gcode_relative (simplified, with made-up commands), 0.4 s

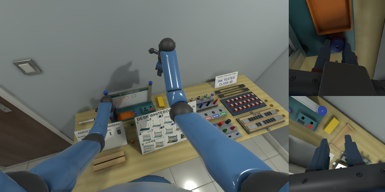R 718 -108 395, 29 0 -96, 84 -48 26, 33. L 582 248 39, 0 0 -100, -100 6 0, 27. Base. Head 0 52. Camera 105 -1 918, 62 0 -78, 0 -100 0

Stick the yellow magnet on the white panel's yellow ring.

T2 G91 G1 X3.5 Y-1.8 Z-0.1 A0.0 B0.0 C-32.3 S41.6
